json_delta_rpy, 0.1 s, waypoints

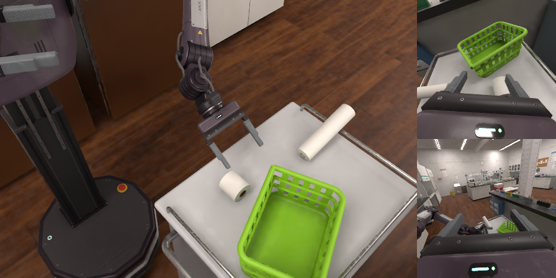R 362 12 1459, 43 90 -7, 90 -43 -1, 110. L 529 307 1053, 87 -1 -50, -19 -93 -30, 88. Camera 890 -128 1818, -46 41 -79, 67 75 0

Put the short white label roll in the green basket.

{"right": {"position": {"x": 0.5, "y": -0.2, "z": -0.1}, "rotation": {"roll": 0.1, "pitch": -0.1, "yaw": 0.0}}, "left": {"position": {"x": -17.2, "y": -28.2, "z": -29.0}, "rotation": {"roll": -16.9, "pitch": -2.5, "yaw": 9.9}}}
